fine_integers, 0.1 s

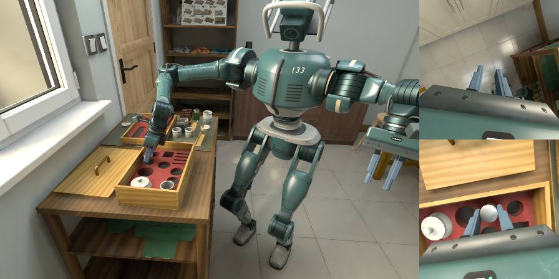R 510 -333 74, 19 -29 -94, -83 -56 0, 35. L 387 378 232, 34 0 -94, -1 -100 -1, 26. Base. Camera 970 324 578, -69 -53 -49, -61 79 1
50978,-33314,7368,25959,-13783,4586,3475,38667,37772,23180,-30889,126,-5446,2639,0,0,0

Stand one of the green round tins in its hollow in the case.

50983,-33319,7261,25964,-13782,4584,4975,38684,37766,23173,-30888,125,-5439,2639,-22,-8,-4
